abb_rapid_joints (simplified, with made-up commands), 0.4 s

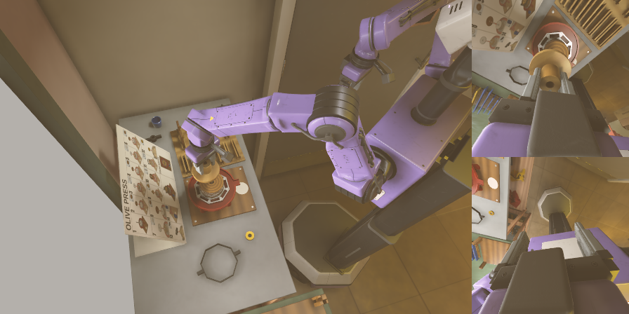R joints 156 14 78 106 4 -100 111, 259 39 432, 0 0 -100, 0 -100 0, 94. L joints 161 15 -25 101 12 -66 -7, 448 465 277, 0 1 -100, 0 -100 -1, 38. Torso joints 799. Base. Camera 69 732 1085, 35 -38 -86, -71 -70 2
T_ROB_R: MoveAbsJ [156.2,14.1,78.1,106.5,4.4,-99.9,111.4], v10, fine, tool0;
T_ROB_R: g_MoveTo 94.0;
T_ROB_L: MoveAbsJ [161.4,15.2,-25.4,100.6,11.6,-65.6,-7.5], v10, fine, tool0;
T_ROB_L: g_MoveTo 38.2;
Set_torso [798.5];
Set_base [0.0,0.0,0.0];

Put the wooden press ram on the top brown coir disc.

T_ROB_R: MoveAbsJ [156.3,14.4,78.2,106.8,4.4,-99.8,111.4], v10, fine, tool0;
T_ROB_L: MoveAbsJ [160.3,14.4,-23.9,103.5,11.1,-61.7,-7.4], v80, fine, tool0;
T_ROB_L: g_MoveTo 28.2;
